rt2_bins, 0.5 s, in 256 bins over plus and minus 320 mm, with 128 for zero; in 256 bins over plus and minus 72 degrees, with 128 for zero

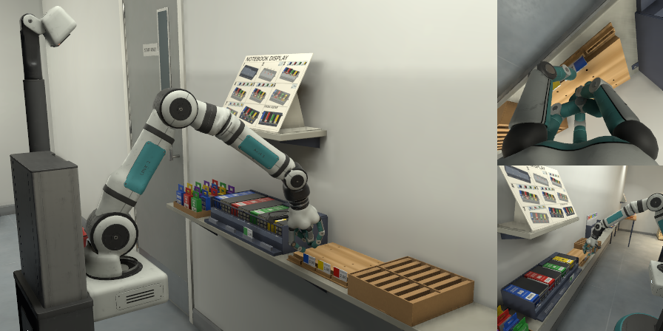R 661 -62 82, 33 11 -94, 95 -3 33, 21, tips 0 -24 145, -14 4 118, 9 13 147, -10 13 147, 20 7 92. Base. Camera -347 -1274 637, 54 82 -19, 84 -55 -2

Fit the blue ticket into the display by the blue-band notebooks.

0 128 128 113 127 128 128 223 128 128 128 128 128 128 128 128 128 128 128 128 128 128 128 128 128 128
